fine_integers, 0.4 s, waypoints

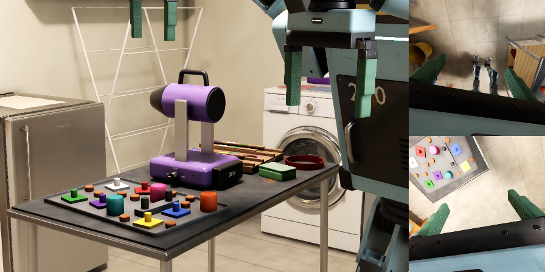R 460 -305 430, 0 0 -100, 0 100 0, 110. L 526 215 359, 0 0 -100, 0 -100 0, 110. Base. Camera 1165 781 483, -60 -78 -20, -79 61 0
45991,-30545,42970,-6,31381,-34,11000,52593,21489,35948,31413,24,72,11000,0,0,0

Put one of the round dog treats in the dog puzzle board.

45992,-32140,38729,-832,31368,-45,6918,52598,21492,35953,31412,23,73,11000,-1,0,5
